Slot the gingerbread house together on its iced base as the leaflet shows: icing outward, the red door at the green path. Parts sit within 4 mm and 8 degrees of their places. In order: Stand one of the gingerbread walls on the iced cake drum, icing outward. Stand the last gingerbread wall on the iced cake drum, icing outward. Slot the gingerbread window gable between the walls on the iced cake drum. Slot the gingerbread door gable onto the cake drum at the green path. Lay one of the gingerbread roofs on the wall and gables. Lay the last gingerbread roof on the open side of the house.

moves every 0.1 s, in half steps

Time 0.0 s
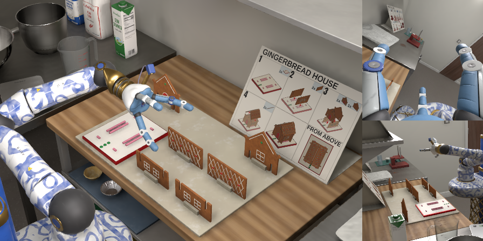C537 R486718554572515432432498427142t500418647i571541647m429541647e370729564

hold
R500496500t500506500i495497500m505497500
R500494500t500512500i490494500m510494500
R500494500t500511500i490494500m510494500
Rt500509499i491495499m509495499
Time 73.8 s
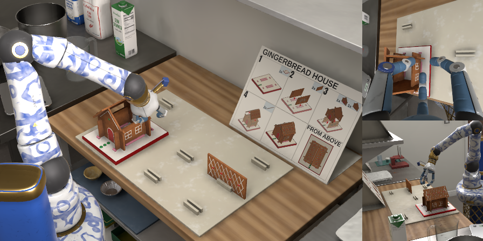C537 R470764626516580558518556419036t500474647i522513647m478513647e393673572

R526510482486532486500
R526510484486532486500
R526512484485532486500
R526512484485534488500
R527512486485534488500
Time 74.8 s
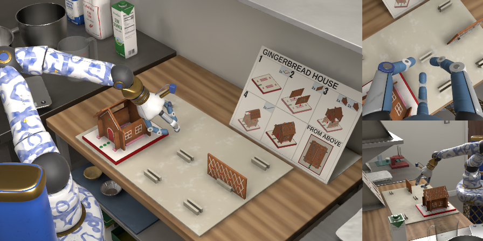C537 R486771616555583510473530409036t500474647i522513647m478513647e372701601

R529514486480532492500
R531514485481532494500
R531516485479530495500
R531516485479530495500
R531514485480532497500
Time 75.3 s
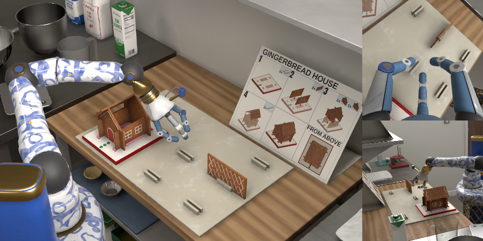C537 R495775610558578477448515416036t500474647i522513647m478513647e376724616

R532516482480530497500
R534518482478530499500e557576535
R536520481479528501500e564576531
R537520478483524500500e565558522
R532518476489516500500e544536512
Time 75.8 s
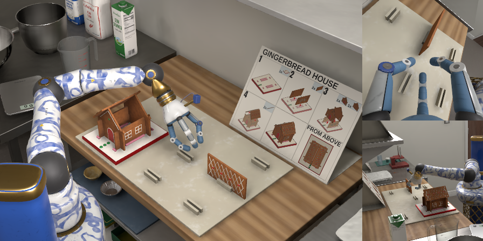C537 R504780604549571450428501431036t500474647i522513647m478513647e392743625

R522516479
R511508490498500501500
hold
R500500500500500500500
R500500500
R503502497t500505500i497498500m503498500
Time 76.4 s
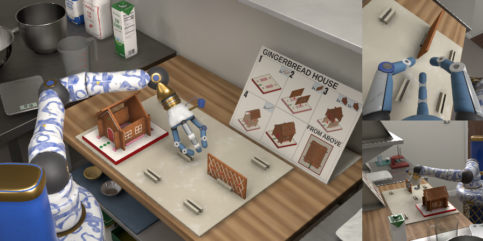C537 R506782602548571448427500432036t500474647i522513647m478513647e395745625

R515510488501502502500t500506500i496497500m504497500
R526520476t500506500i496497500m504497500
R532526470t500506500i496497500m504497500
R532526470t500506500i495498500m504498500
R529522475t500506500i495498500m504498500
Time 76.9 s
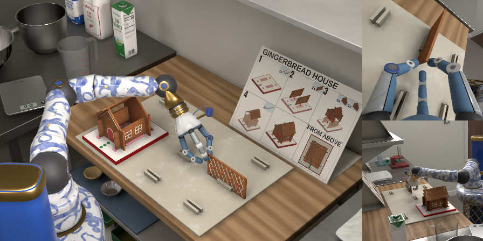C537 R512787596547571448426499433021t500483647i517509647m483509647e402746626

R521516482t500506500i495498500m505498500
R509508490t500506500i495497500m505497500
Rt500506500i495497500m505497500
Rt500501500i495497500m500499500
Rt500500499i494496499
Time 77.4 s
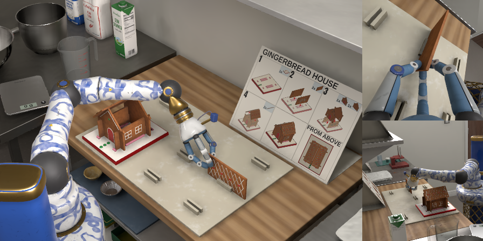C537 R515789594547571448426500432011t500489648i511508648m488508648e404746626

Ri494495499
Ri494495499
Rt500508497i494495496m507496497
Rt500514493i488492491m514492492
Rt500519490i483488486m519489488
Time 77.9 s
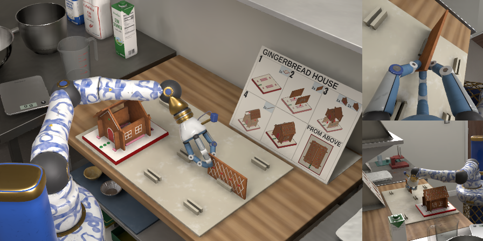C537 R515789594547571448426500432005t500489647i506506647m491507646e404746626

Rm514489490
R500492500i486487488m512489491
R500474500t500516491i486486488
R500454500
R498438501501498502500
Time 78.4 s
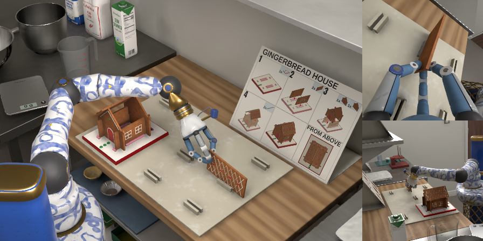C537 R515784594547571448426500432002t500490647i505506646m493506645e404743626

R494430500497492503500
R484426503493482505500i487485489m511489492e476462493
R473426507488472508500
R465436510486468509500
R461446510486468507500i488484489m510488492
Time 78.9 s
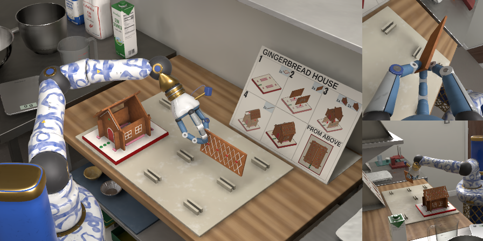C537 R510765595553571453441491420002t500489647i505506646m493506645e397731623

R455452512486468507500
R450458515486468507500
R448464516485468505500
R447466517485468505500
R443470518484468503500i489484489m509488493
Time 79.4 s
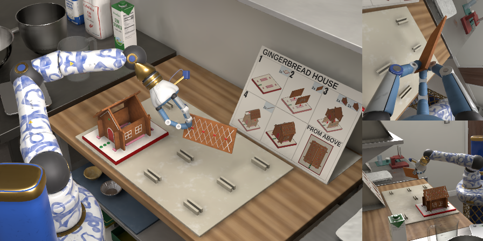C537 R497754600562569462470477408002t500489647i505505646m493505644e378722616

R440476517484468503500
R438480518484468502500
R439482519484468502500
R439484519484468502500t500518490i489484489m508488493
R439488519485468499500
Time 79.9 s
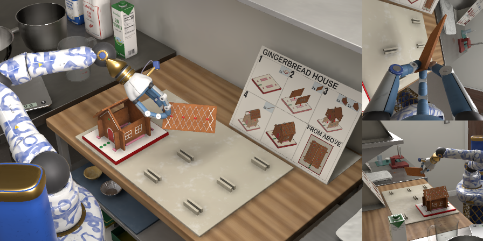C537 R481749605571565473500462407002t500489647i505505646m493505645e358719603

R439490519484468497500
R437494520484468497500i490484490m507488494
R437498520484468497500
R437500520486468496500
R439502519486468496500
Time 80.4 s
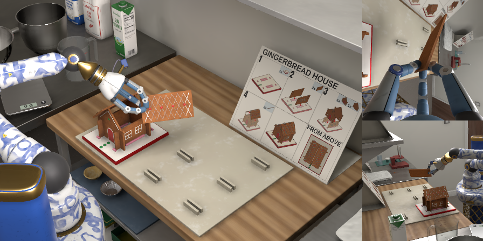C537 R464747611579560488526449418002t500489647i505505646m493505645e340720585

R439506519485468495500
R439510519487468492500t500519490i491483490m506488494
R439516519487466492500
R442520521487466492500
R445528519488468491500
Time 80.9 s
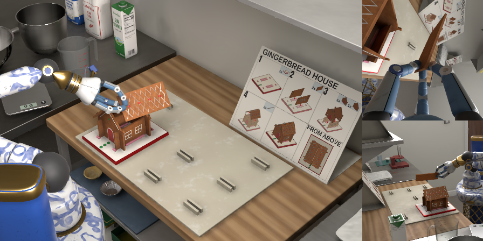C537 R447750616584553507545437437002t500488647i505504646m493505645e329725565

R450542520491472493500t500518491i484489488m515491490
R457550517494478494500
R472544512495488498500
R487530507498494501500
R498516505
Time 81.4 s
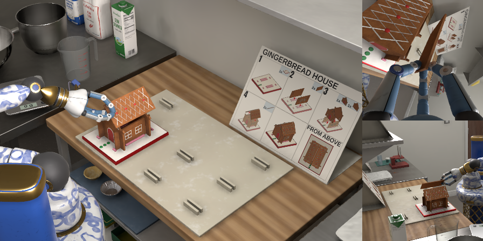C537 R438761620585550518551431449002t500489647i505506646m493506645e325731554

R499506503
hold
R500500500
hold
hold
R500500500
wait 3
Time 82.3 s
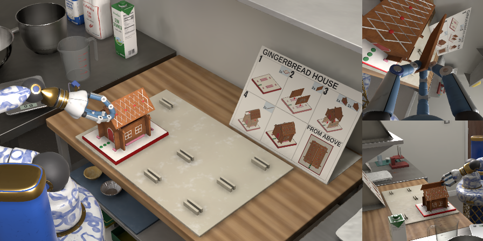C537 R438762621584550519552432449002t500489647i505506646m493506645e325731554

R500502500
R499504498502498499500
R497506499
R498506501
R499508504t500516491i484487487m513489490
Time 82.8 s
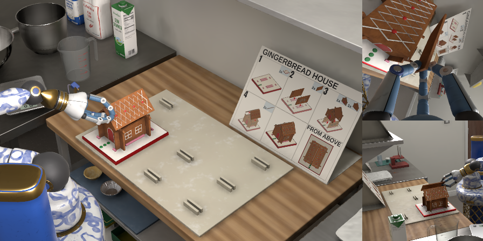C537 R437764621584550520552432449002t500489647i505506646m493506645e325731553

R500508506
R498508505
R498508505i484488488m514490490
R499508504
R500508506
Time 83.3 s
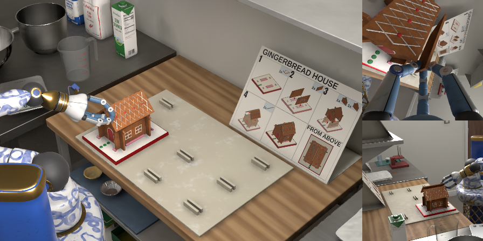C537 R437766622584550520552432449002t500489647i505506646m493506645e325733555

R498508507
R498508505
R498506505
R499506504
R499508504
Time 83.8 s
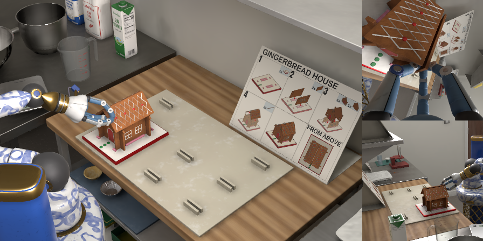C537 R437768624584550520552432449002t500489647i505506646m493506645e324734556

hold
R499502503
hold
R500502500
hold
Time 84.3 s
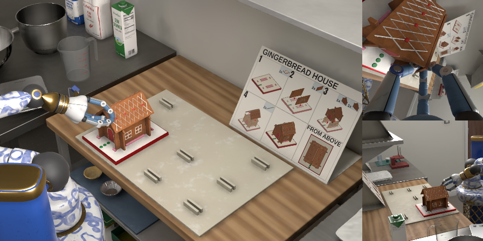C537 R437769624584550520552432449002t500489647i505506646m493506645e324734556

R500500500
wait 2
Rt500511495i489492493m509493494
Rt500503499i497498499m502498499
R502498499t500499500i501500500m499500500
Rt500499500i501500500m499500500
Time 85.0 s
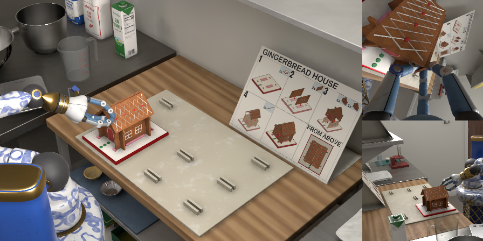C537 R437769624584550520552432449006t500487648i506507647m492507645e324734556

Rt500499499i502501499m499501499
R500500500t500498499i502501499m498501499
Rt500494499i507503500m494503500
Rt500488499i513505500m488505501
Rt500489500i513505501m487505502
R497500497t500493500m491503502
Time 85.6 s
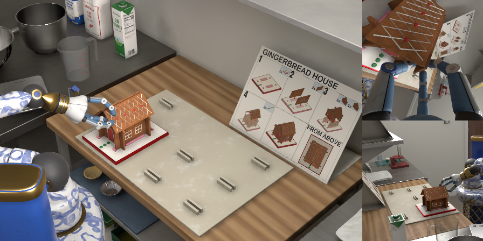C537 R437769624584550520552432449028t500476647i517511646m482511646e324734556

R483498487i505502500m496502501
R468494475t500499500i503501500m498501500
R458480466t500498500i503501500m497502500
R458460464i503501500
R466430470t500493500i507504500m493504500
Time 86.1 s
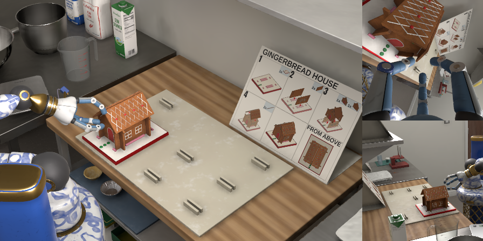C537 R428764617584550520553432449039t500472647i523514647m476514647e323737543

R477406478t500498500i502501500m498501500
R484398484t500494500i506503500m495503500
R486402486500500500500t500498500i502501500m498501500
R490422489t500493500i507504500m494504500
R493448492t500490500i509505500m491505500
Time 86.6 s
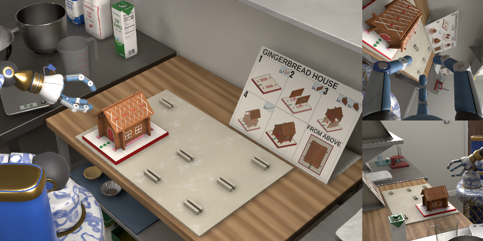C537 R423740613584551521554433449053t500466647i530517647m470517647e324730537

R497474497499502498500
hold
Rm498501500
hold
hold
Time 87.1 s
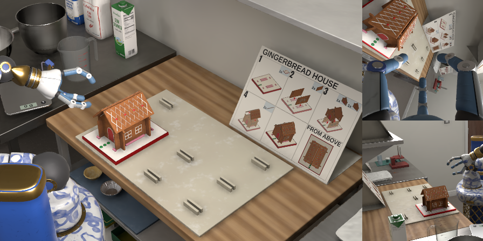C537 R423737612584550520553432449070t500457647i537521647m463521647e324730537

hold
hold
hold
hold
hold
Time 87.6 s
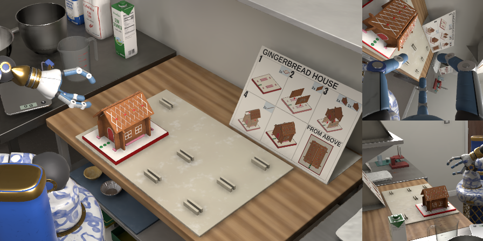C537 R423737612584550520553432449070t500457647i537521647m463521647e324730537

done
